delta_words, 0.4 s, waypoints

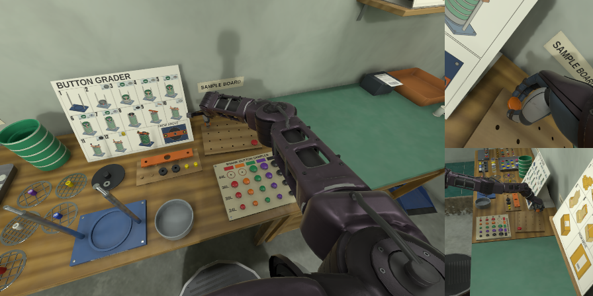R -66 543 581, 0 100 0, -16 0 99, 22, tips 13 21 104, 20 56 105, 5 56 105, -8 34 52, -17 33 46. Base. Head -20 51. Camera 582, 0 78 63, 100 0 0

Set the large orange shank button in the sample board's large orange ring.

R right 43 up 13 near 69 ccw 11 close 15t500509499i500498500m500496499r500500498l500500498 B500500500 E501500
